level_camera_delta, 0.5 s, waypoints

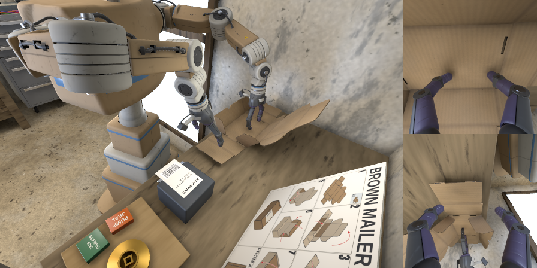R 51 433 501, 27 94 22, -67 3 74, 101, tips 0 -60 146, 0 58 147. L 272 499 672, 13 98 -11, 65 0 76, 68, tips 0 42 146, 0 -42 145. Base. Camera 1357, 4 65 76, 100 -7 0

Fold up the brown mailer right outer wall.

R440540485525511473469t500513500i500479500 L499509503501500501507t500504501i500497501 B501500500
